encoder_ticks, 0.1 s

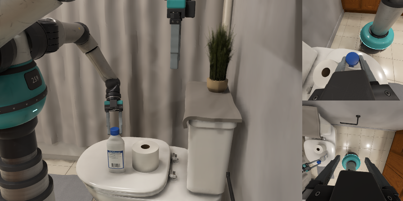R joints 122 7 -103 62 -58 98 -126, 447 14 605, 0 0 -100, 0 -100 0, 80. L joints 84 92 -147 83 163 -49 -141, 176 398 200, 17 -62 -77, -96 -26 0, 39. Torso joints 151. Camera 478 -643 742, -13 93 -35, 99 14 0
3436,2123,876,2752,1388,3158,611,80,3007,3099,373,2989,3902,1493,441,39,151

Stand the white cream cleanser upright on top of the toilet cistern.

3436,2125,876,2755,1389,3158,612,80,3013,3120,397,3001,3857,1485,478,29,151
